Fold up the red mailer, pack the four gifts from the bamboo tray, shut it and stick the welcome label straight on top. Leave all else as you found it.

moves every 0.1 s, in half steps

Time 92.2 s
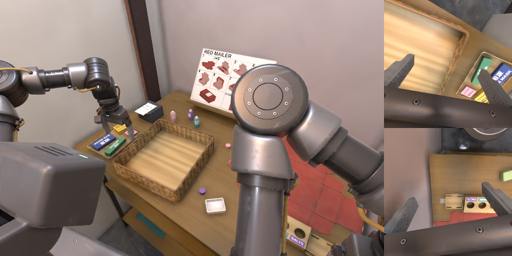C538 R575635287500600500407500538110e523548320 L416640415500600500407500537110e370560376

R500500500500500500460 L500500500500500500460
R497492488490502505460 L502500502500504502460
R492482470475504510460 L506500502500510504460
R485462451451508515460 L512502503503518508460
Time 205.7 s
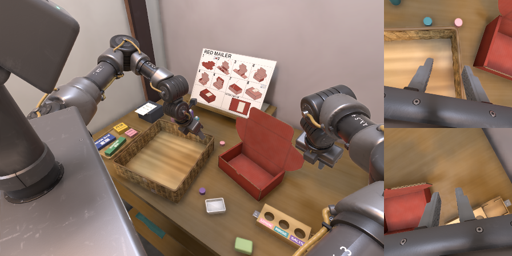C538 R591636368534590525560500420026e564560291 L493654430535588533571498430050e432565443

L362506527496486504500
L362504531496488504500
L362504533494488504500
L364502535494486504500
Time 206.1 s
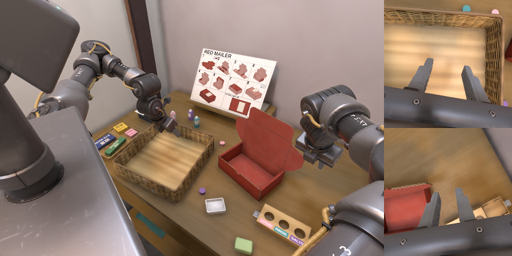C538 R591636368534590525560500420026e564560291 L466655436530589533577498436050e404568446

L364502535496486504500
L364502535496488504500
L366504533496488504500
L366506531496486504500
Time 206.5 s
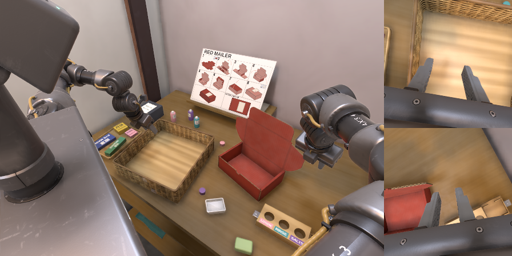C538 R591636368534590525560500420026e564560291 L438656443525591533582498443050e368578438

L364508529496486504500e357552407
L363514525496486504500e367534399
L361520522496486504500e384510394
L361526516496486504500
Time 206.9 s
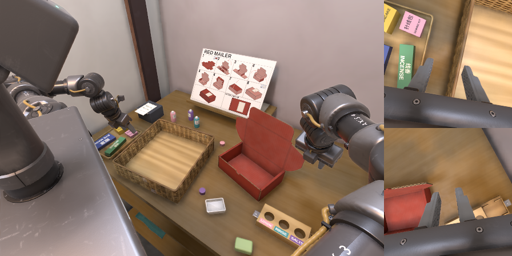C538 R591636368534590525560500420026e564560291 L411659448519593532588499452050e341585418

L366532509496486504500
L382544504496488504500
L404554503498490504500e455522427
L444556502e479528457
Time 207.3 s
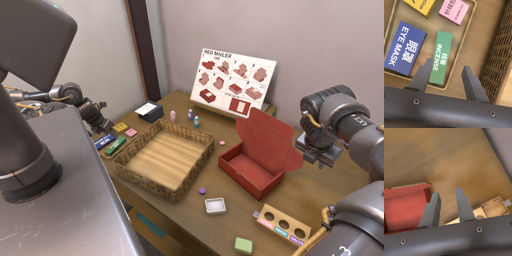C538 R591636368534590525560500420026e564560291 L388668449514594532591500459050e328588399

L476552502e493526480
L494532500
hold
hold
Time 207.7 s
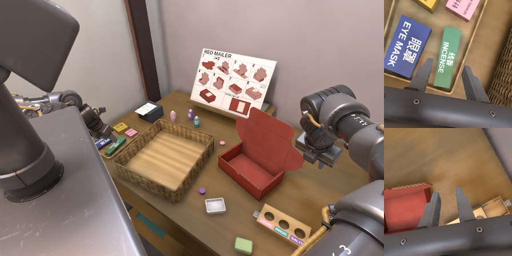C538 R591636368534590525560500420026e564560291 L387674450514594532591500459050e327591396

hold
hold
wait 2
L502500502
hold
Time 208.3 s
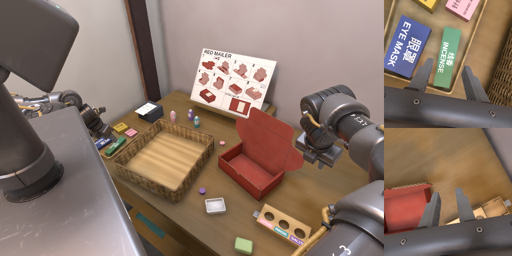C538 R591636368534590525560500420026e564560291 L387674450514594532591500459050e327591397

hold
hold
L498518498500498500497
L494538498
